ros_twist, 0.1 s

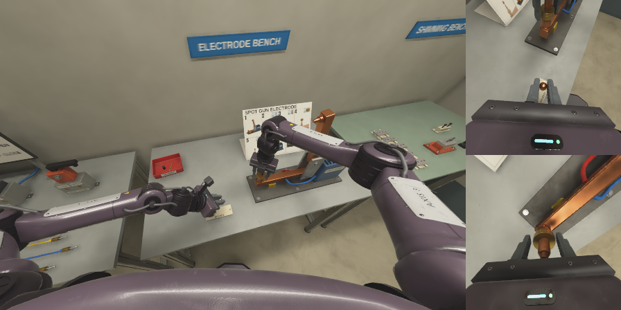R 540 -116 134, 0 0 -100, -36 -93 0, 52. L 401 64 152, 39 -52 -77, -80 -60 0, 15. Base. Head 2 50. Camera 134 4 764, 64 2 -77, 3 -100 0

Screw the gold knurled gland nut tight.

right_twist: {linear: {x: 0.000, y: 0.000, z: 0.000}, angular: {x: -0.01, y: 0.00, z: 1.00}}
right_gripper: {position: 0.052}
left_twist: {linear: {x: 0.000, y: 0.000, z: 0.000}, angular: {x: 0.00, y: 0.00, z: 0.00}}
left_gripper: {position: 0.000}
cmd_vel: {linear: {x: 0.000, y: 0.000}, angular: {z: 0.00}}
head: {pan: 0.00, tilt: 0.00}
